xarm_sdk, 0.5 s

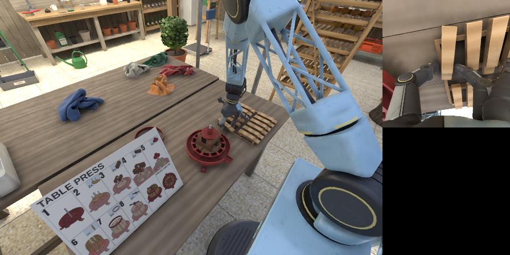R 535 -355 29, -2 -5 -100, -26 -96 5, 36, tips 0 -31 176, 30 125 157, 0 29 178, -30 123 158. Camera 219 372 744, 46 -55 -70, -76 -65 2
arm.set_servo_cartesian([534.7, -354.8, 29.2, 177.0, 0.1, -15.2])
arm.set_gripper_position(202)
arm.move_thumb(0.0, -31.0, 176.4)
arm.move_index(30.3, 124.8, 156.6)
arm.move_middle(0.0, 28.6, 178.2)
arm.move_ring(-30.3, 123.1, 158.4)

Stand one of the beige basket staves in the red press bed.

arm.set_servo_cartesian([535.2, -354.6, 29.6, 177.1, 0.1, -15.2])
arm.set_gripper_position(135)
arm.move_thumb(0.0, -25.0, 176.4)
arm.move_index(30.3, 124.1, 157.4)
arm.move_middle(0.0, 23.6, 178.2)
arm.move_ring(-30.3, 125.4, 156.3)
